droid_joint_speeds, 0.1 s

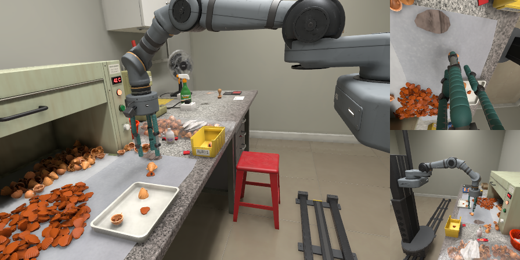R joints 4 7 71 57 -17 62 17, 695 -100 840, -1 0 -100, -70 -72 0, 51. Torso joints 810. Base. Camera 269 562 1163, 34 -88 -32, -94 -33 -7

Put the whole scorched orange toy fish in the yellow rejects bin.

[0.01, -0.04, 0.23, -0.27, -0.08, 0.09, 0.10, 0.60, 0.000, 0.000, 0.000, 0.00]
